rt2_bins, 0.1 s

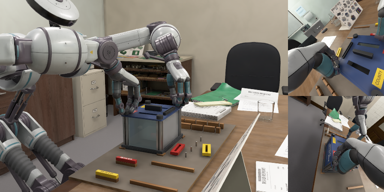R 587 -114 916, -1 -1 -100, 38 93 -2, 15, tips 21 40 153, 33 76 154, 9 74 154. L 726 75 915, 0 1 -100, -83 56 1, 15, tips 22 -39 153, 33 -75 155, 8 -75 155. Base. Camera 1177 -1154 1223, -43 88 -21, 90 44 -1

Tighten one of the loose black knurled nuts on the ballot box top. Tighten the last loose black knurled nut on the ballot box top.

0 128 128 128 128 128 102 254 128 128 128 128 128 128 128 128 128 128 128 129 130 128 102 254 128 128 128 128 128 128 128 128 128 128 128 128
